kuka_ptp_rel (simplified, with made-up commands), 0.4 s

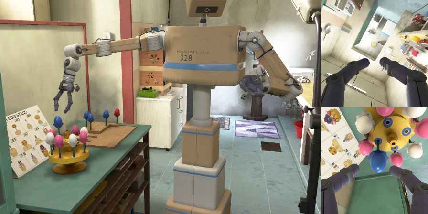R joints 71 65 -68 59 -68 -11 -1, 468 -604 306, 35 -9 -93, 20 98 -2, 50, tips 0 -34 147, 0 33 147. L joints 7 40 -24 128 25 -48 -33, 517 327 467, 99 4 -13, -10 85 -52, 16, tips 0 16 146, 0 -16 147. Torso joints 692. Base. Camera 1756 489 691, -90 -38 -23, -39 92 -1

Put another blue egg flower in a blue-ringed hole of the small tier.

R: PTP_REL {A1 -0.13, A2 0.45, A3 0.12, A4 0.65, A5 -0.30, A6 -0.10, A7 0.53}
R: GRIP(49.9)
